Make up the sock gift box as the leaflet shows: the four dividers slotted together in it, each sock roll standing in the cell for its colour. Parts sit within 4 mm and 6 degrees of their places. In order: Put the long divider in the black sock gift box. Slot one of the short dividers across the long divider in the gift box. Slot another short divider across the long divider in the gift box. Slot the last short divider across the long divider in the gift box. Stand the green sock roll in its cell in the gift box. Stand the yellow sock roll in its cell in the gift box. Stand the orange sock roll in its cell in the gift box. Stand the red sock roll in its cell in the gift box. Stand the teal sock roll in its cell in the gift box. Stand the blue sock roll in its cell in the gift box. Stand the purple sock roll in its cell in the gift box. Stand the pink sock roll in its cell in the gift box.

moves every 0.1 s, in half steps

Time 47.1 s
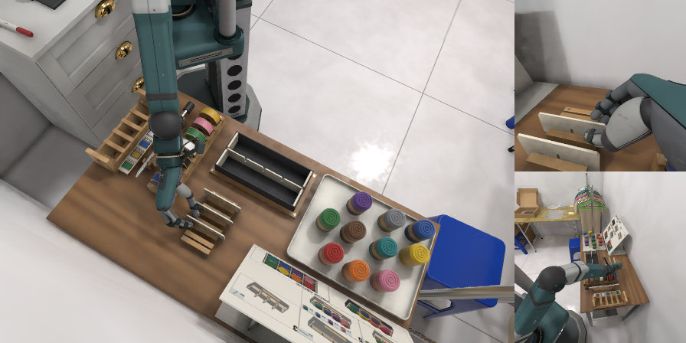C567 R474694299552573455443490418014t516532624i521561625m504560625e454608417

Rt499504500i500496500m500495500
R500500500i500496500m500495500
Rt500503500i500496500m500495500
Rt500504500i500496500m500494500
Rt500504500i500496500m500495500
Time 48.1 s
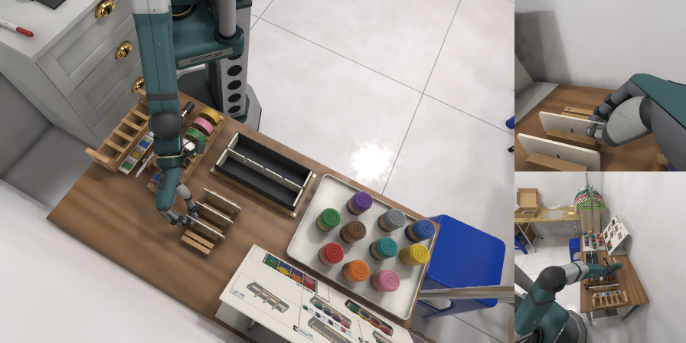C567 R474694298552573455443490418000t515539624i521552625m504552626e454608417

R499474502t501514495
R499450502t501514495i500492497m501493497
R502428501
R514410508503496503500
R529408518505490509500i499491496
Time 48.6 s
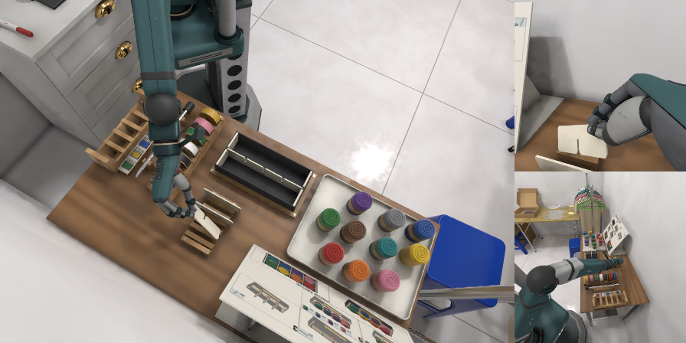C567 R476676300552574457445490417000t516542623i521551624m504550625e454602424

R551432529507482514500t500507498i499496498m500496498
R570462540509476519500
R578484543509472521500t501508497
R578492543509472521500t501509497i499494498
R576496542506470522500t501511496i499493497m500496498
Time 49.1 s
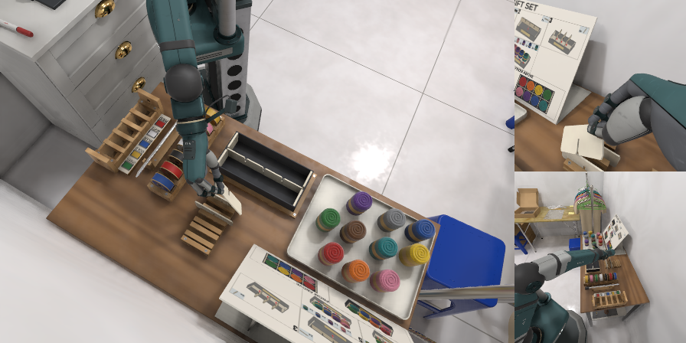C567 R493669311545586474468489406000t516542623i521552625m504550625e458596432

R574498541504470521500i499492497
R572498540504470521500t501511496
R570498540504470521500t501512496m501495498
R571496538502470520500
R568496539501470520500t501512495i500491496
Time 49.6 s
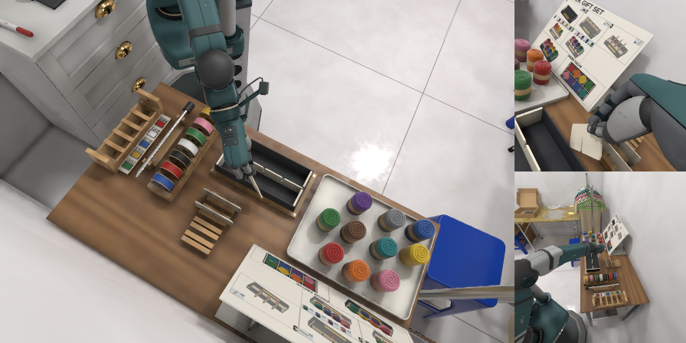C567 R511669322532594487498487401000t516542624i520552625m504550625e463595435

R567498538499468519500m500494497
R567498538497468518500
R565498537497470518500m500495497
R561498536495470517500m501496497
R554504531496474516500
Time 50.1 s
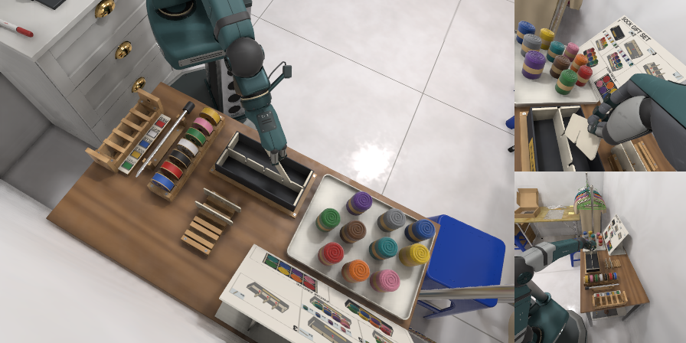C567 R527669332518598491529486405000t516543623i522551624m504549625e468595438

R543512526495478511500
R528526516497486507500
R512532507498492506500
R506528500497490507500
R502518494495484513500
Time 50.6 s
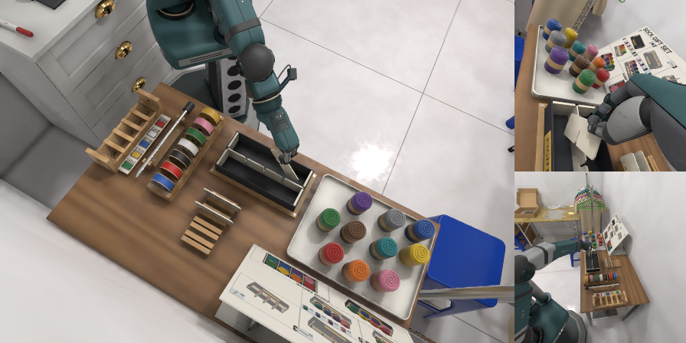C567 R531676334511599489542486410000t516543623i522551625m504550625e471596437

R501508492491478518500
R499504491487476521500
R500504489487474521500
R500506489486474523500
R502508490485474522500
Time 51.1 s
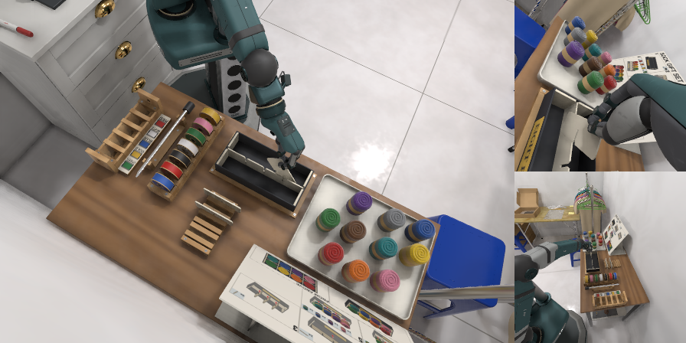C567 R531677331495597478564487424000t516543623i522551625m504550625e472598435

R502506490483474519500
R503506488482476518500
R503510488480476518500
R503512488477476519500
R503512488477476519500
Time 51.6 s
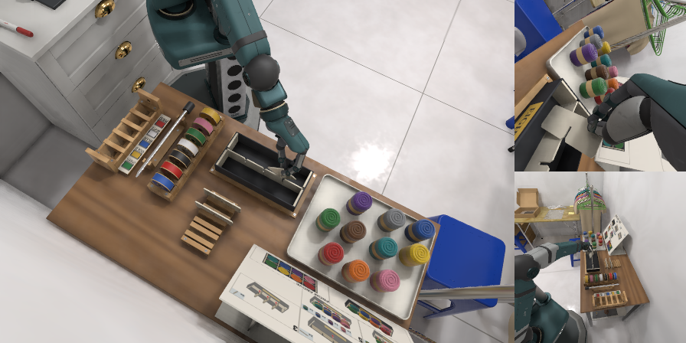C567 R532679328486590458582487444000t517544623i522552625m503554627e474599434

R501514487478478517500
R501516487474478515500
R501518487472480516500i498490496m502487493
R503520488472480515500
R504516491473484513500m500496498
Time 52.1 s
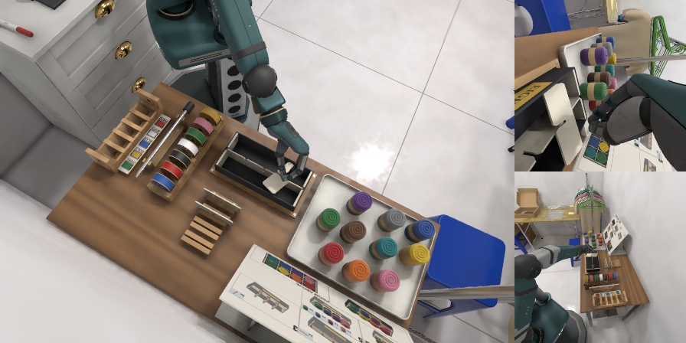C567 R532682324483575436592489463000t515544622i521552625m504548624e475600432

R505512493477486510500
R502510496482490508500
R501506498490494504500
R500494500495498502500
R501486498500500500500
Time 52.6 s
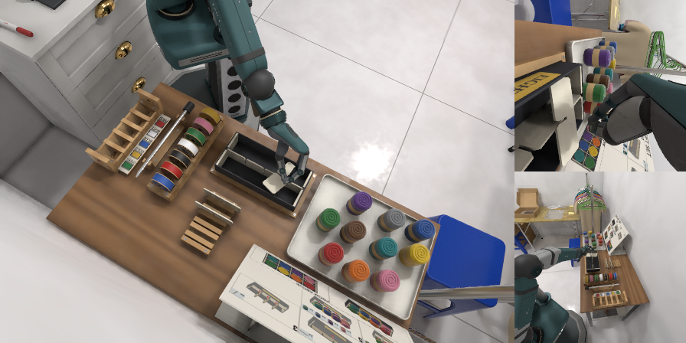C567 R533683322484566426595490470000t515544622i521552625m504548624e476601432

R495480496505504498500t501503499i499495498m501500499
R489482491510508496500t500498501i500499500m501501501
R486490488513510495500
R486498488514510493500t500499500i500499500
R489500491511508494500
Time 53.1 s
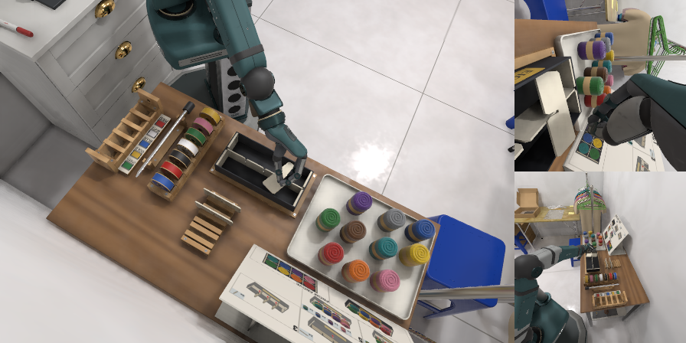C567 R530681320482574435592489462000t515542623i521553625m505549625e474601431

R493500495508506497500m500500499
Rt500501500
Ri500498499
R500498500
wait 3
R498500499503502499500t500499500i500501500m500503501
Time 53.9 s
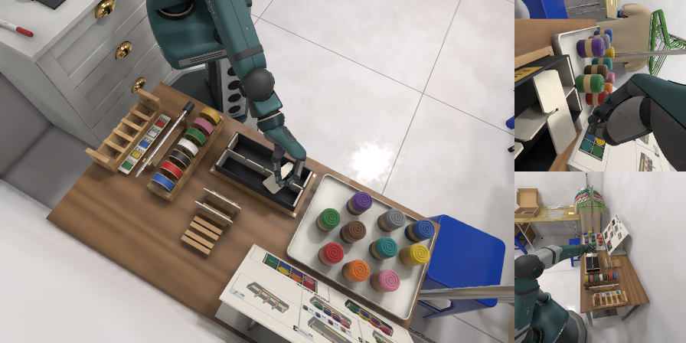C567 R529681320482575437591489460000t515541623i521552625m505550625e474601431

R497500501508504497500t500487502i500513502m499512502
R495500502513510495500t500477502i501527502m499523502
R493500501519514491500t500472500i499527500m500526500
R493502501524518488500t500479499i499519499m500517499
R493502501527520487500m500513499
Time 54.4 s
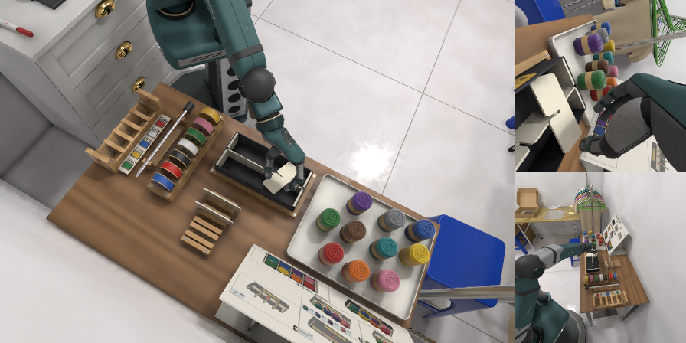C567 R528681320481585450586490450048t515515625i521580626m504576626e474602430

R493502501526524485500
R491502501524524484500m500505500
R491502501521522487500
R494500500518520488500
R496500500513516490500
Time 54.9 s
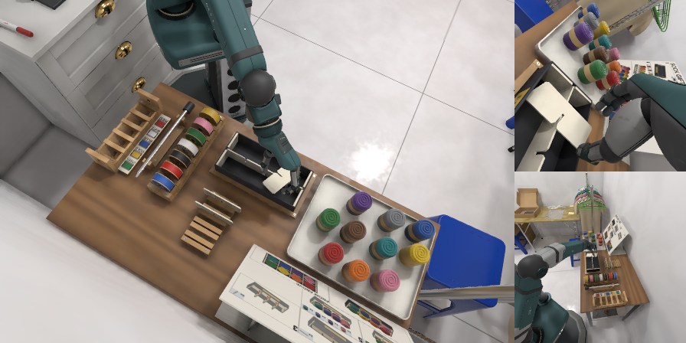C567 R526682321485595473572492431058t515510624i521582626m504583625e474604427

R497502501507510494500
hold
hold
hold
R500508500500500500500
R500518500
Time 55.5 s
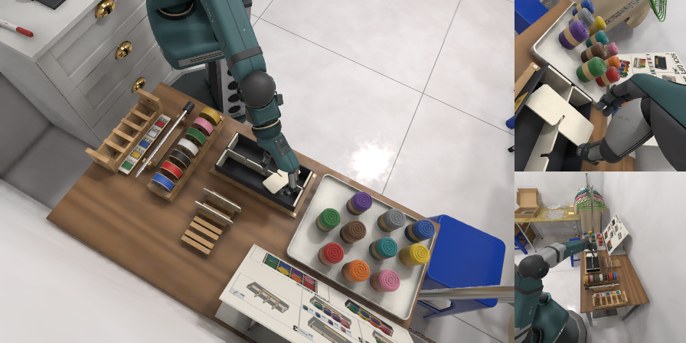C567 R526683321486596477569492428058t515510624i521582626m504583625e474604427

R502526501
R501530503
R501528503
R500522500
hold
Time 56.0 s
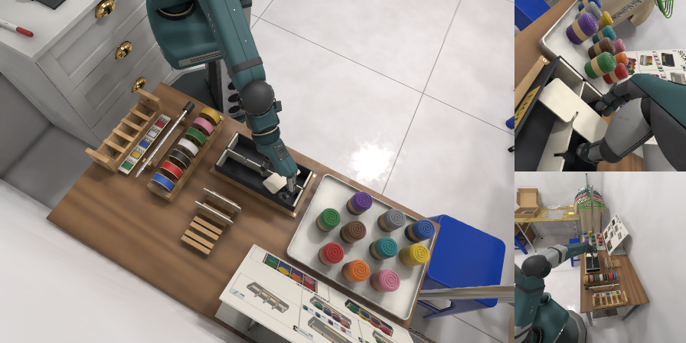C567 R526690322486596477569492428058t515510624i521582626m504583625e475606425

R500502500
Rt500507501i500495500m500494500
Rt500503501i500499500m500499500
Rt500507500i500497500m500498500
Ri500495500m500495500
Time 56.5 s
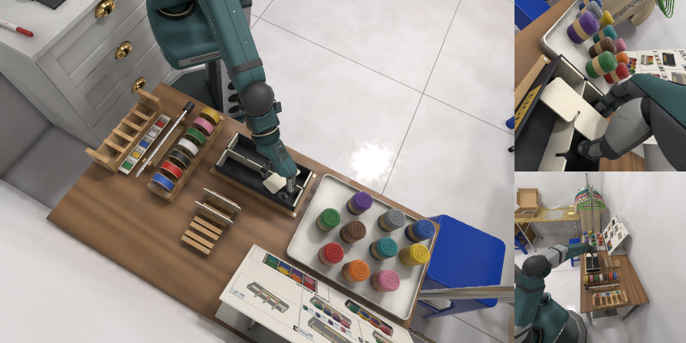C567 R526691322486596477569492428051t515514625i521580626m504580625e475606425

hold
Rt500504500i500494500m500495500
Rt500504500i500495500m500495500
Rt500501500i500498500m500499500
Rt500505499i500496499m500498499
Rt501509499i500494499m500498499
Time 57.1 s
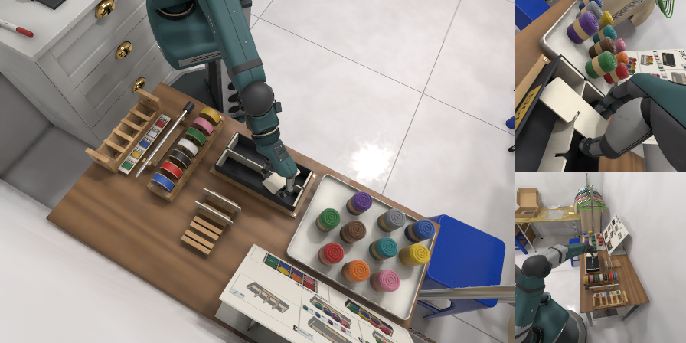C567 R526691322486596477569492428042t515518625i521574626m504574626e475606425

Rt501511498i500493498m500497499
Rt501511498i500492498m500496499
hold
Ri500492499
Rt500511498
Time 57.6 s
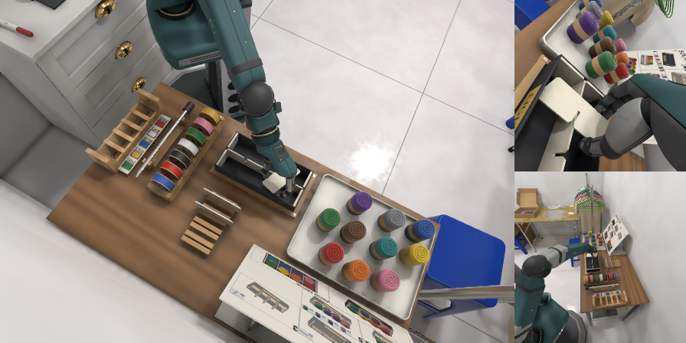C567 R526691321486596477569492428040t515519624i521573625m504574625e475606425

R500498500
R498488499
R498478499
R494468500502502501500
R485466500
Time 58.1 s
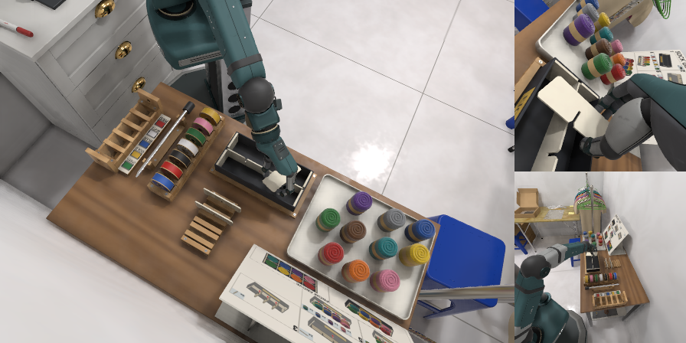C567 R526686321486596477568493427040t515519624i521573625m504574625e474605426

R462478508503506499500
R439492516504512500500
R424502523506514500500
R418504525506514500500
R415504523506516500500
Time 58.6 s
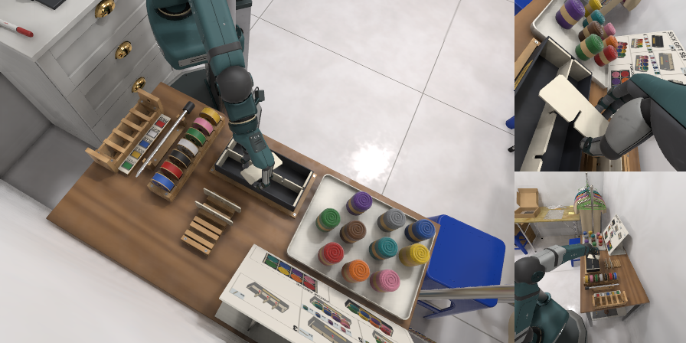C567 R510684326485597483561495421037t515520624i521571625m504574625e467599431

R415504523507516499500
R419506523507516499500t500495502i500505501m500500501
R424504521506514500500m500501501
R445502514504510500500i500505501
Rt500498500
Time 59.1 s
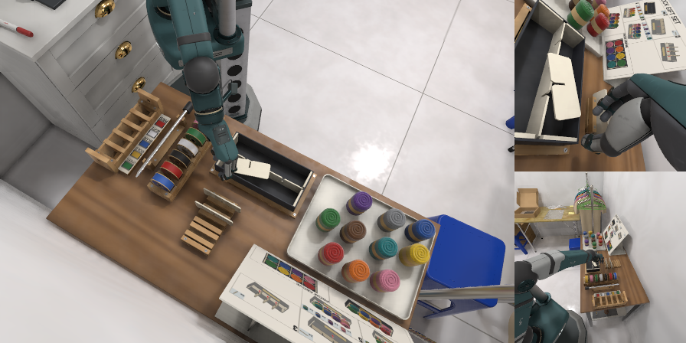C567 R491685332484598489550499413034t515523625i521571625m504571625e460594436

hold
R498502499
hold
R502498501
R506498500499496502500
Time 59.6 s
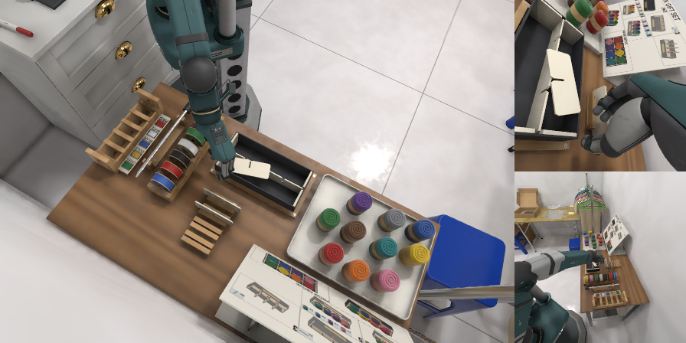C567 R490685332483598490550499413034t515523624i521571625m504571625e460594436

R510498502498492504500
R521500502499484508500
R531498504499478513500
R537498504496472516500
R543498505495468517500
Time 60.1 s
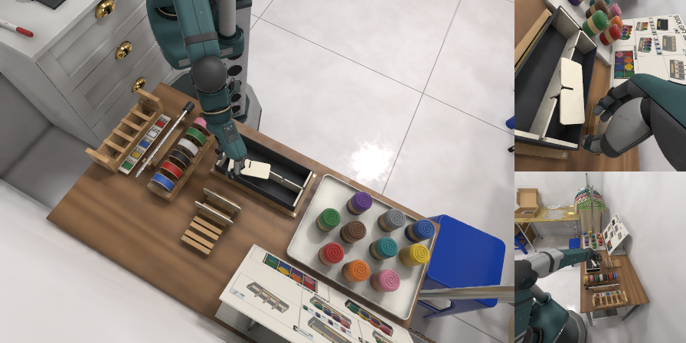C567 R496685332477596484563503423034t515523624i521571625m504571625e462595436

R547498506495466517500
R549498507493468517500
R551498508491468516500
R553498507491466516500
R555498508489466515500
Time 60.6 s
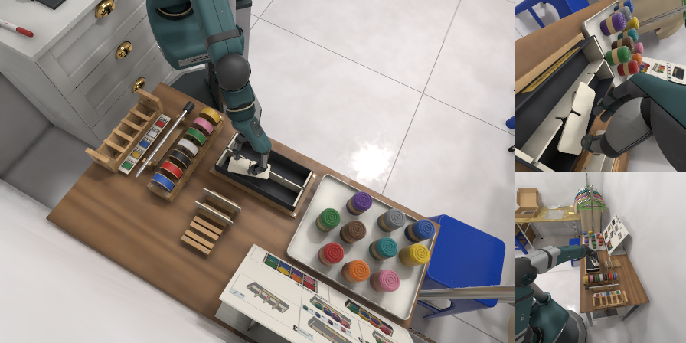C567 R509684333469590469583510445034t515522624i521571625m504571625e467596436

R555498508488468513500
R553498509488470513500
R546502508489474511500
R534514507493482508500
R519526506494490504500
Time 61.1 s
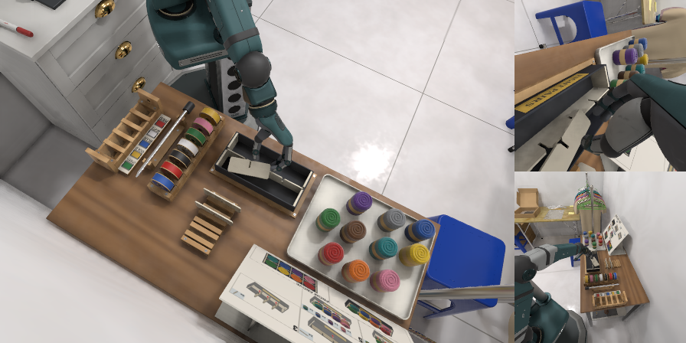C567 R521685334469583453593516466034t515523624i521571625m504571625e472597436

R509528504497496501500
R503524503
R495514502
R487506505500502500500
R483500510
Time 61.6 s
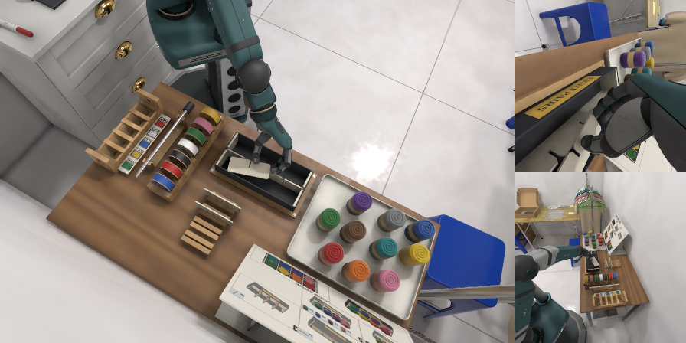C567 R521690335469582452593516467034t515523624i521571625m504571625e472598435

R481498514500502500500
R479498513500502500500
R479500513500502500500
R479500515500502500500
R479500515500502500500
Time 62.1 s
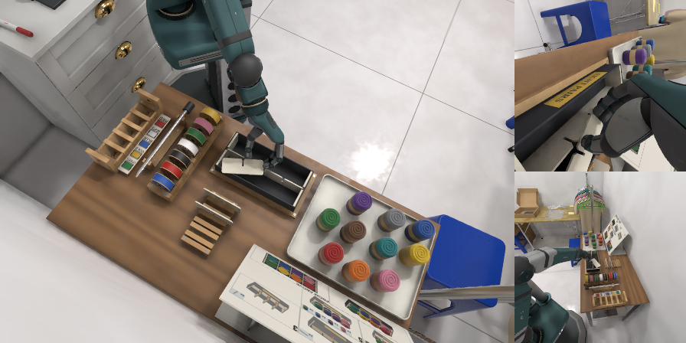C567 R515690339469582452593516466034t515523624i521571625m504571625e469595438

R479500515500502500500
R479500515500504500500
R479498515
R479498513
R482500512502502501500
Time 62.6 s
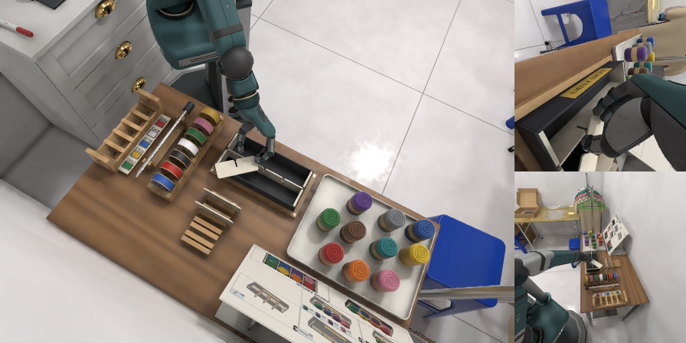C567 R510690343468582452592515464034t515523624i521571626m504571625e467592442

R485498511
R491488507
R497478501i500499500
R499472493507506499500t500505499i500496499m500498499
R495472487513512499500t500500501i500499500m501500500
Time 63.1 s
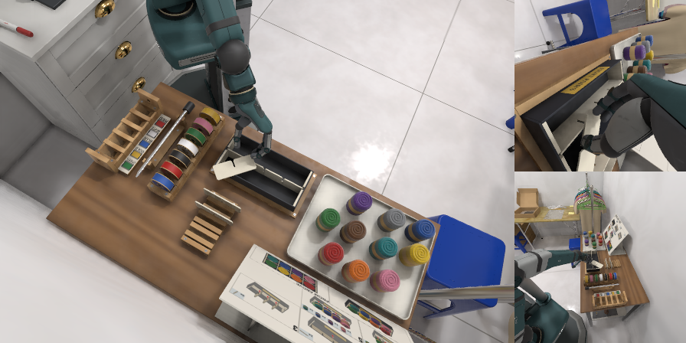C567 R508686344467583455591516462033t515523624i521570625m504571625e465591444

R488480482520516499500t500503500i500498500m500499500
R483490478524520499500t500506499i500496499m500498500
R483496473527524498500t500501500i500499500m500499500
R483498473527526498500t500499500i500501500m500499500
R482500475525528497500
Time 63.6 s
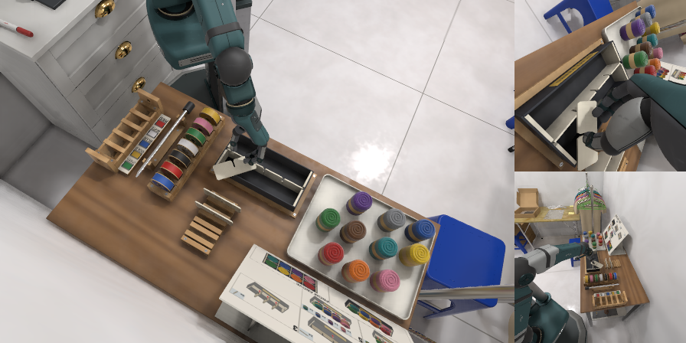C567 R504683339461590482583525450027t515526624i521568625m504569625e467596436

R481500477523528496500t500498500
R482500475522528498500
R480500475520530498500
R481500477519530497500
R481500477519530497500
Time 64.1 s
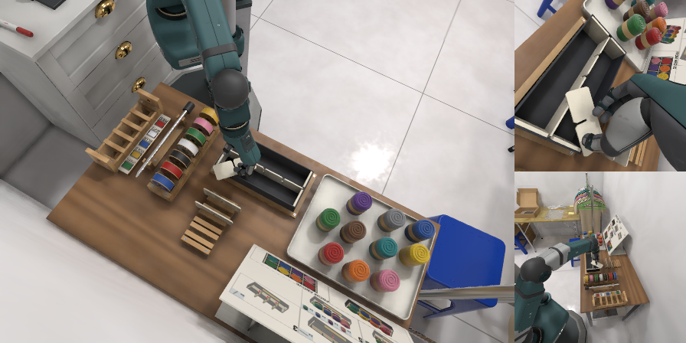C567 R499684334463592511567535435030t515525624i521569625m504569625e468604425

R481500477518530499500
R481500477518532499500
R481500479516532498500
R481502479513532499500
R483502482512530498500
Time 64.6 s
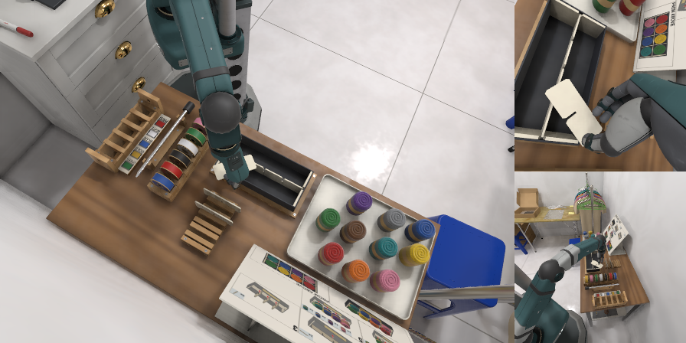C567 R495684328471589536547546424030t515525624i521569625m504569625e468614414

R486500486509526499500
R489500489506518500500
R494500493504512500500
R497500497
hold
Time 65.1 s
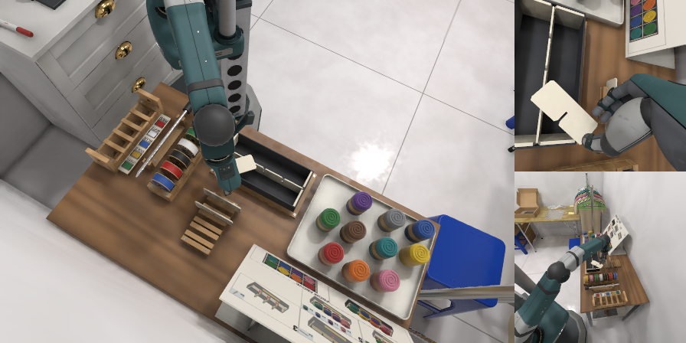C567 R493684326478587545534550420030t515525624i521569625m504569625e467619410

hold
hold
R500504500502502501500
R500510500503506499500
R503520499504510500500
R503524499504510500500
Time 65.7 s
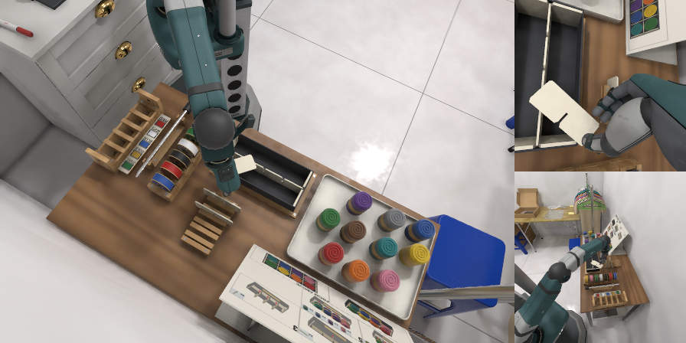C567 R493686326480586547531552420030t515525624i521569625m504569625e468621409

R503528499506506500500
R499528502508504501500
R498520506512502503500
R495512511512502503500
R494504515508500501500
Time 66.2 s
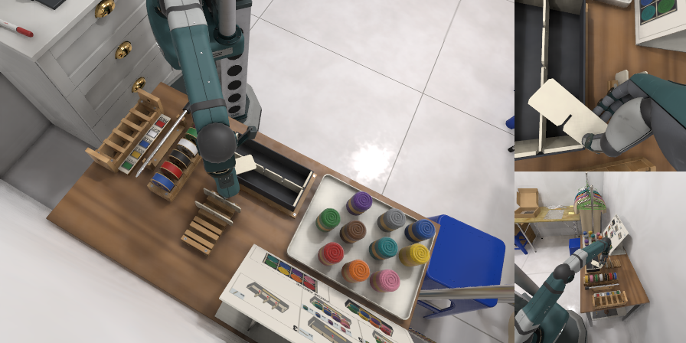C567 R493692327480581555527559424030t515525624i521569625m504569625e469628405

R494498515506500502500
R496492509
R498488504t500504500i500496500m500496500
R499484502500500500500
R500486500i500496500m500496500
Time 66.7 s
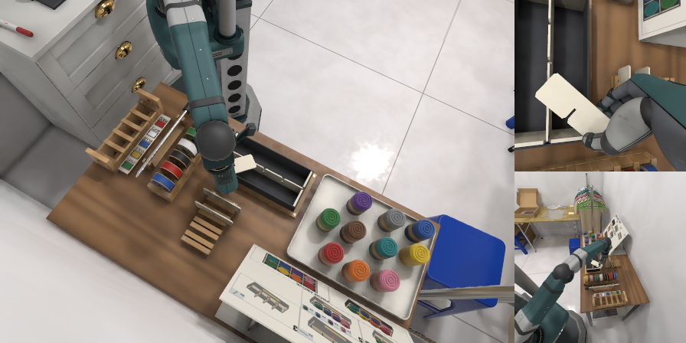C567 R492690330480579557527561425025t515527624i521567625m504566625e468626406

R501490498t500503500i500496500m500495500
R501494498t500503500i500496500
R501496498t500503500i500496500m500495500
R501496498t500503500i500495500m500495500
R502496496t500503500i500495500m500495500
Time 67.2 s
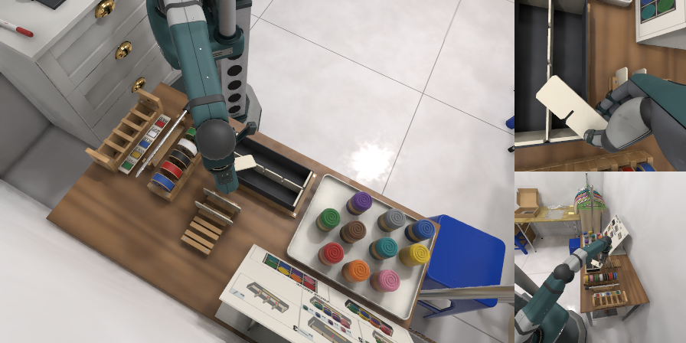C567 R492688329480579557527561425014t515531624i521561625m504560625e468627405

Rt500503500i500495500m500495500
Rt500498500i500495500m500495500
Ri500495500m500495500
Ri500495500m500495500
Rt500501500i500499500m500500499
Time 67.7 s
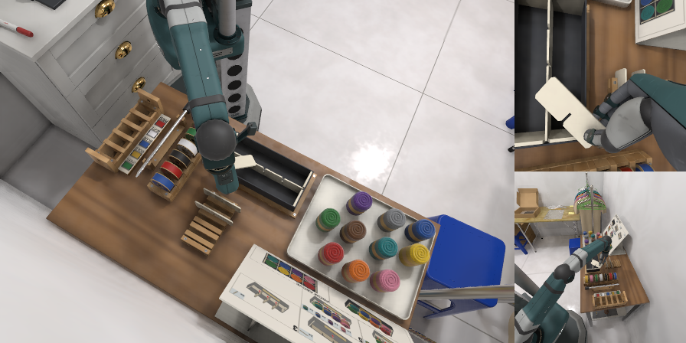C567 R492688329480579557527561425008t515531624i521554626m504552625e468628405

Rt500508499i500497498m500499499
Rt500505500i500498500m500499500
Rt500504500i500498500
Rt500501500i500501500m500501500
Rt501507498i500497498m500499499
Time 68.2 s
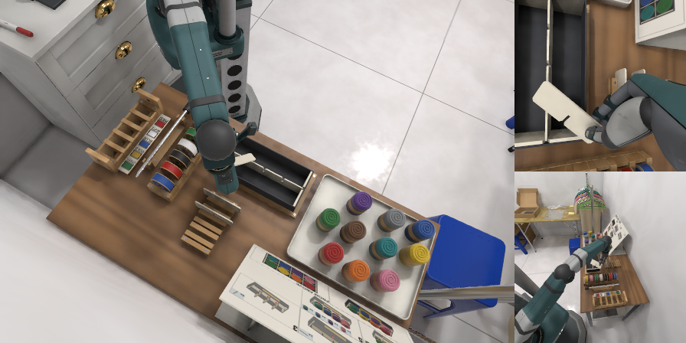C567 R492688329480579557527561425002t515535624i521552625m504552625e468628405

R500498500t501512496i499494497m500498498
R499496502t501514495i499492496m500496498
Ri499491497m500495498
R499496502
R499496502
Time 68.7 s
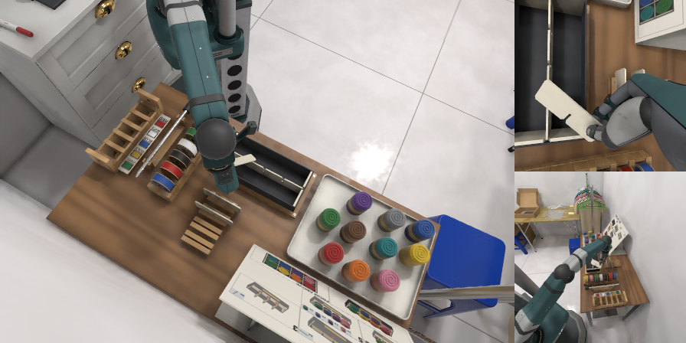C567 R492687329480579557527561425000t515538623i521551625m504551624e468627405

hold
R499498502
hold
hold
R500492504496500498500
R500482506492500499500
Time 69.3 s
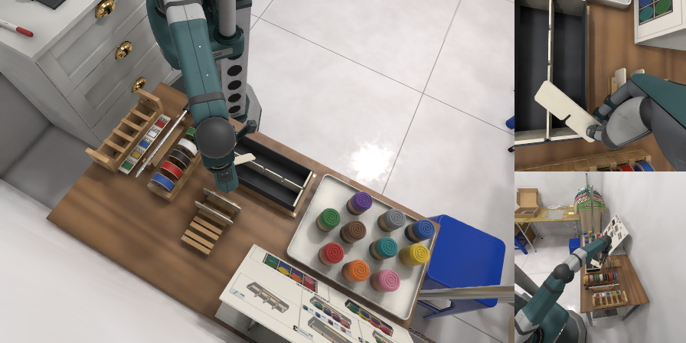C567 R492686329480580557527560425000t515538623i521551625m504551625e468625406

R502466512484498496500
R505458513476496495500
R519460512473488493500
R533470509474478496500
R543482505476474496500
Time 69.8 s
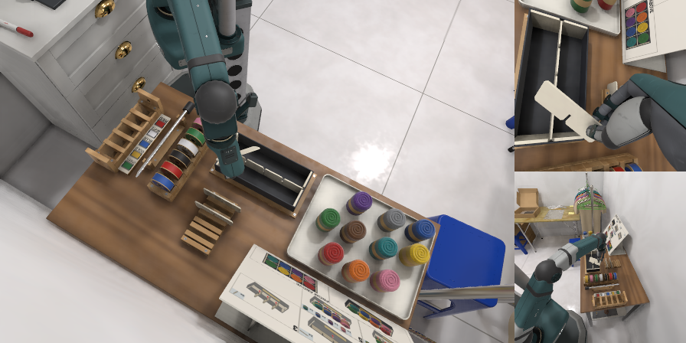C567 R496678331480591537537542417000t515538623i521551625m504551625e467609419

R546490504476472496500
R549492503477472499500
R550492503477472499500
R550494503475472498500
R548494505475472498500
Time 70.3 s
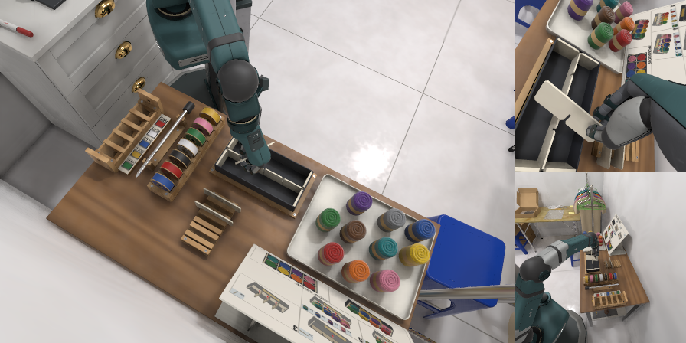C567 R509676331475596510559523423000t515538623i521551625m504551625e469603427

R549494503475474498500
R550496503473474498500
R550494505472476499500
R550494505472476499500
R549496503470478499500
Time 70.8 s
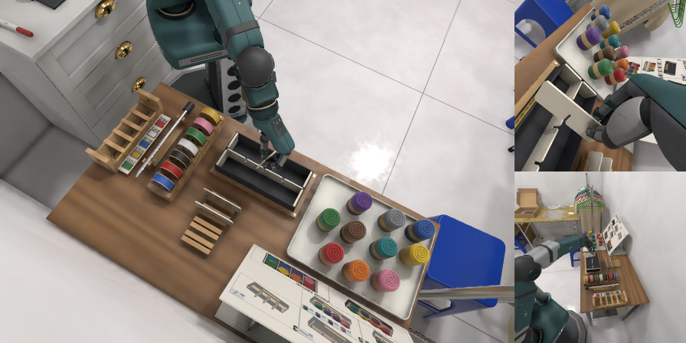C567 R522674330477595480576505435000t515538623i521551625m504551625e471598433

R549498503470478499500
R546496504473480498500
R540496503477484497500
R529498503484490498500
R518500503490494498500
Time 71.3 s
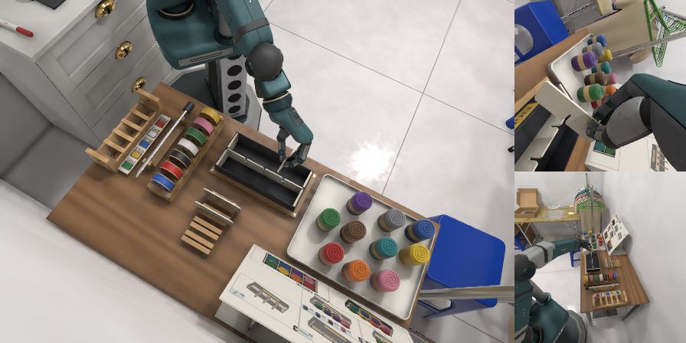C567 R533673330484588456585490449000t515538623i521551625m504551625e473597437

R510500502494496500500
hold
hold
hold
R500510500
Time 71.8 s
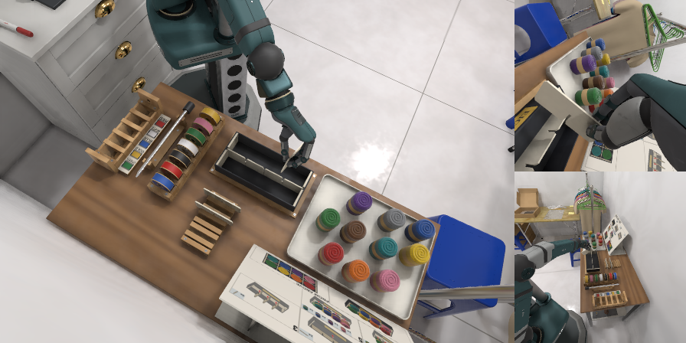C567 R534673330485587453586488451000t515538623i521551625m504551625e473597437

R498520499
R497524497497496503500
R496520494491492507500
R496516490488490508500
R496512488485490509500
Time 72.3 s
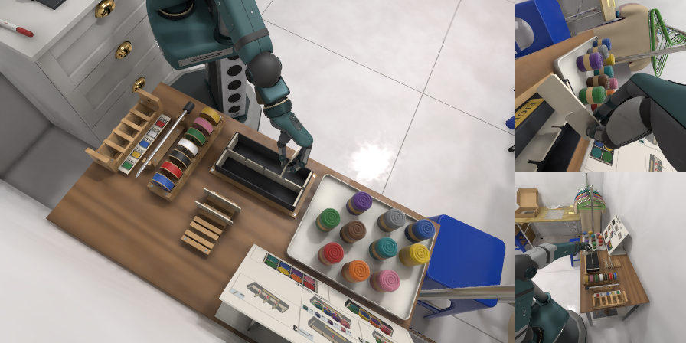C567 R533678328484583446589490456000t515538623i521551625m504551625e474598435

R496512488484490508500
R496512490484490508500t500512496m501495497
R497512490486492507500
R497512490487492505500
R497512492484492507500
